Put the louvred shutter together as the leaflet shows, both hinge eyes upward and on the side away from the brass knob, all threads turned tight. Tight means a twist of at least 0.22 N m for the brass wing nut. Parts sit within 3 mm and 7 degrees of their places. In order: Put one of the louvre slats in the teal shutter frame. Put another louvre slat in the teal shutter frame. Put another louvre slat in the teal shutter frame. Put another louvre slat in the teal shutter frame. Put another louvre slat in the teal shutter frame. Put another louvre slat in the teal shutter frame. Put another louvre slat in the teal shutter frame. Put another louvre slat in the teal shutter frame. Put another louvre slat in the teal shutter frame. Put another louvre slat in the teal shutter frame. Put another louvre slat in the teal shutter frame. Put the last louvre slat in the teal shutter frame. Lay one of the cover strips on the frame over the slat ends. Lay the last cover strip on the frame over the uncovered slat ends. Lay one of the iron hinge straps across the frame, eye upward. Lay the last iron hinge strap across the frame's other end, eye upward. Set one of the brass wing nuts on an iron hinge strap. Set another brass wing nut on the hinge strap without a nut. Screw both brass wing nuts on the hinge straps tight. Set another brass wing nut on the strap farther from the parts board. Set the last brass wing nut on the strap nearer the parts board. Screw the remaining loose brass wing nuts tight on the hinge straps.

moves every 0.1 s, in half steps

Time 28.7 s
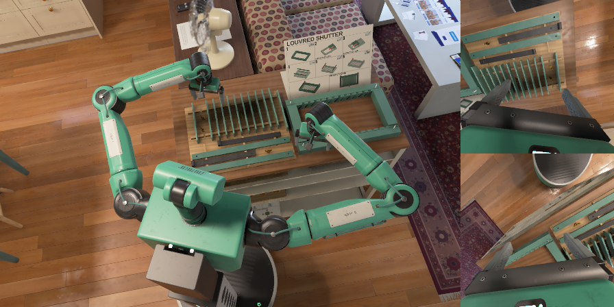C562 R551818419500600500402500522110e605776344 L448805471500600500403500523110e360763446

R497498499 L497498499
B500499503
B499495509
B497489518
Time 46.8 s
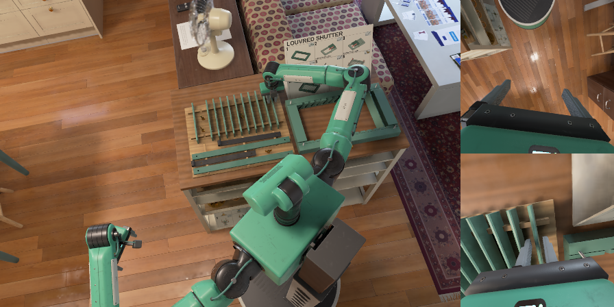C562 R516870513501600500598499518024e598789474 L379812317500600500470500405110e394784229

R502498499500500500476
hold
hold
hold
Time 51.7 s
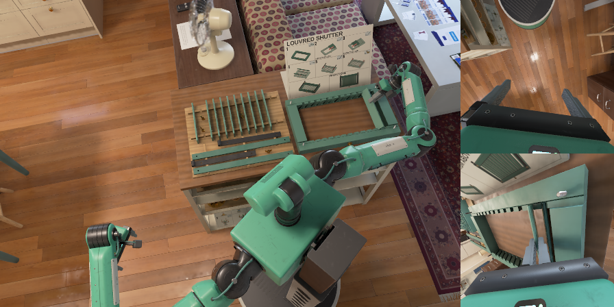C562 R633867501444583490581556514006e649812415 L379812317500600500470500405110e394784229

R481526494e498518494
R483524494
R490512495
R497502497
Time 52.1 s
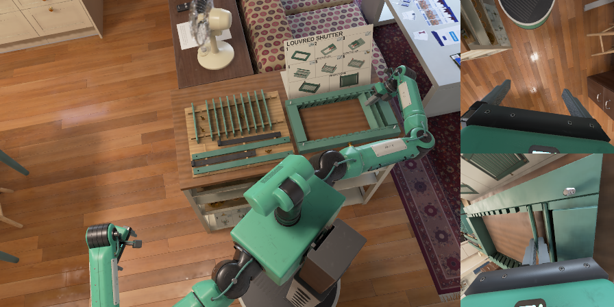C562 R630871500444582490581557514006e649815414 L379812317500600500470500405110e394784229

hold
hold
R499498498500500500510
R499498498500500500506
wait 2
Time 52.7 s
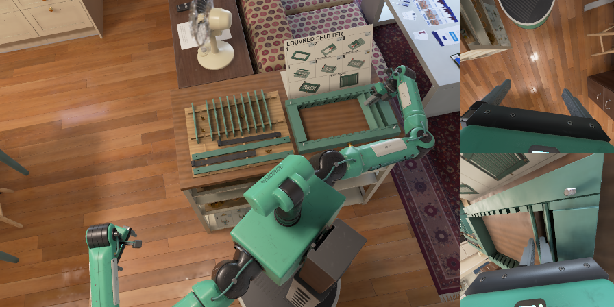C562 R630871501444583490581556514012e649815414 L379812317500600500470500405110e394784229

R508488499
R518474502
R523458504500500500512
R521446505501500497500
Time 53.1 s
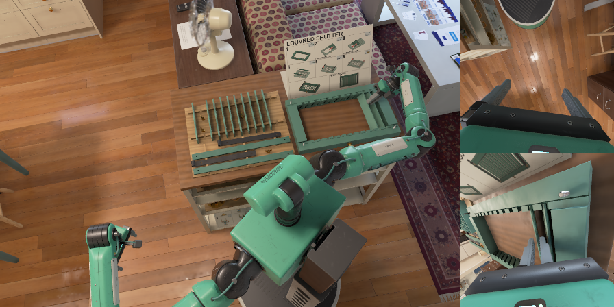C562 R633868501444582490581557514012e649812415 L379812317500600500470500405110e394784229

R497450503500500496500e503486501
R455466504501500491500e503492497
R417482506501500487500e502496495
R393490506503500484500e501494502
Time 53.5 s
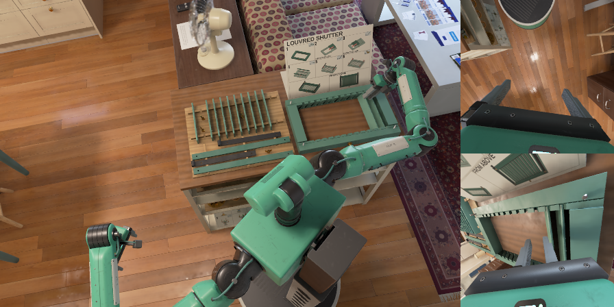C562 R625859503450586491585551514024e650810415 L379812317500600500470500405110e394784229

R378494505503500484500e497492514
R376494506503500484500e493488526
R376494506503500486500e488486537
R376494506503500486500e483482547
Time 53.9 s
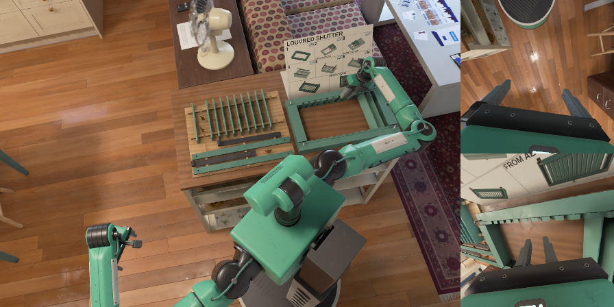C562 R599858505461592492590540515024e648807420 L379812317500600500470500405110e394784229

R376494506503500484500e479474557
R376494506503500484500e470472569
R374494506503500484500e462468576
R376494506504500483500e451468585
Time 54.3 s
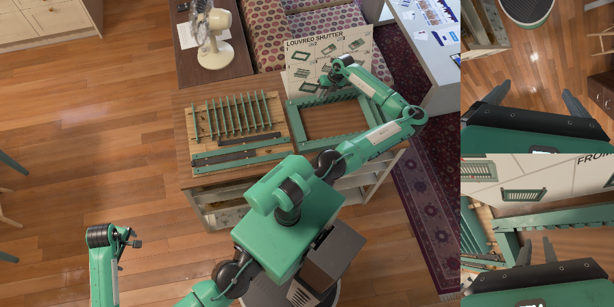C562 R572858507472596494594529516024e642801434 L379812317500600500470500405110e394784229

R379494507504500483500e441466588
R379494507503500484500e433464589
R377492508503500484500
R376492506503500484500
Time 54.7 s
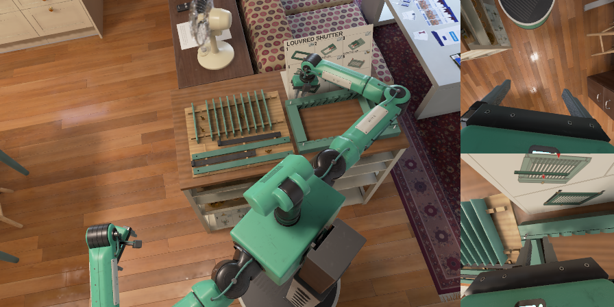C562 R545857509484599496597516517024e627794453 L379812317500600500470500405110e394784229

R378492505503500484500
R379494507504500483500
R385496507505500485500e384466571
R397500504504500488500e391466556
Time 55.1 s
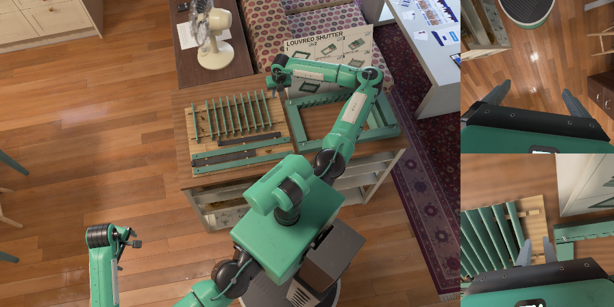C562 R519856510496600499598504517024e604786470 L379812317500600500470500405110e394783229

R424506503503500490500e412476539
R458514503
R483514500
R496508500500500500500
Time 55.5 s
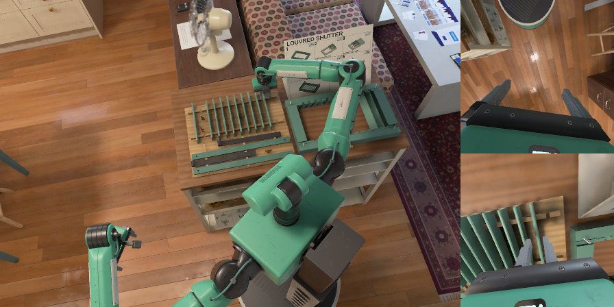C562 R508859511501600500599499517024e592783476 L379812317500600500470500405110e394784229

hold
hold
hold
hold
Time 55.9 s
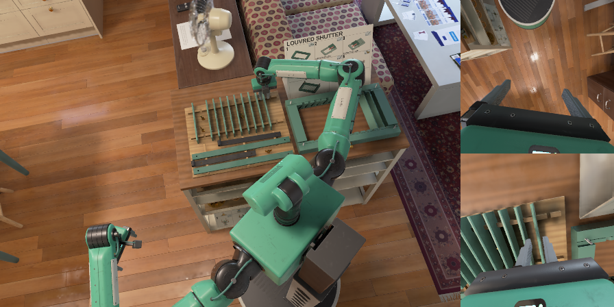C562 R507859511501600500599499517024e591783476 L379812317500600500470500405110e394784229

hold
R502512499
R502526499
R504536499501498502500
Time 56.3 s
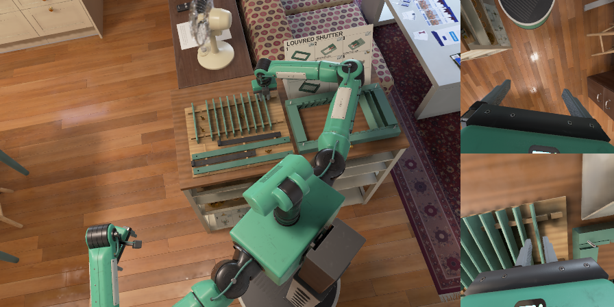C562 R507863511501600500599499517024e591784476 L379812317500600500470500405110e394784229

R504540499
R502534499
R502524499
R502510499
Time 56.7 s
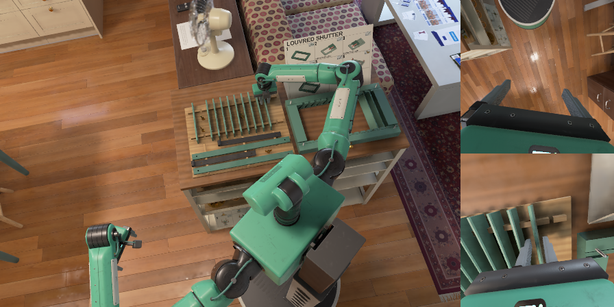C562 R508870511500600500598500518024e590786477 L379812317500600500470500405110e394784229

hold
hold
R501498497500500500476
hold
hold
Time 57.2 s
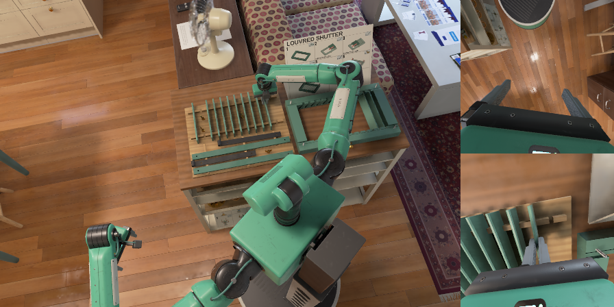C562 R508870511500600500598500518006e590786477 L379812317500600500470500405110e394784229

hold
hold
hold
R502480499
R501460497
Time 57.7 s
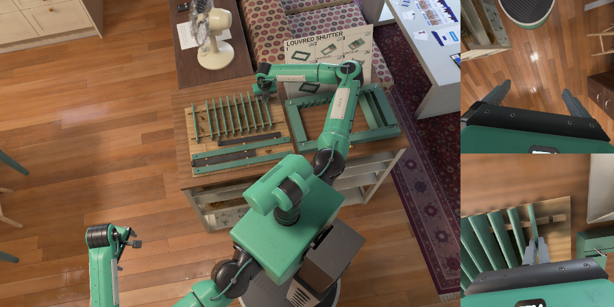C562 R508867511500600500598500518006e590786477 L379812317500600500470500405110e394784229

R504436483
R511422468
R531426456499500503500
R554440456498500507500
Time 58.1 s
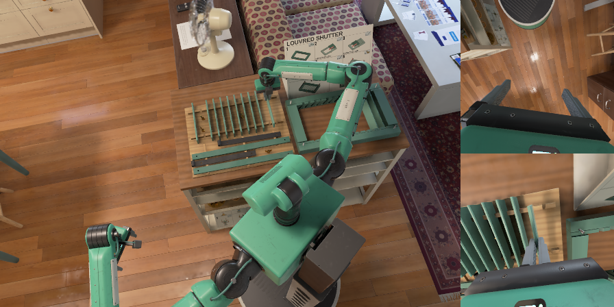C562 R510854506499600500598501518006e598784473 L379812317500600500470500405110e394784229

R582462469497500510500
R604484482497500514500
R617498493496500517500
R621504498496500517500
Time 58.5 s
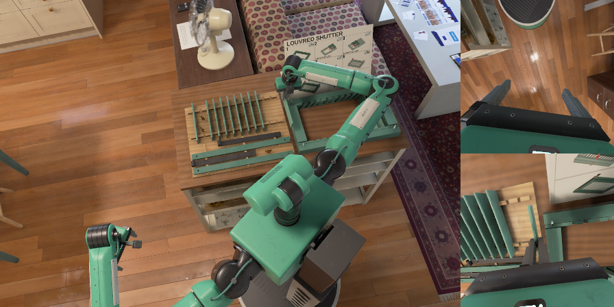C562 R534849501488599498598512518006e620790460 L379812317500600500470500405110e394784229

R621504498497500516500e590546411
R619504498497500516500e578550411
R619504498497500516500e567548411
R619504498497500516500e554542416
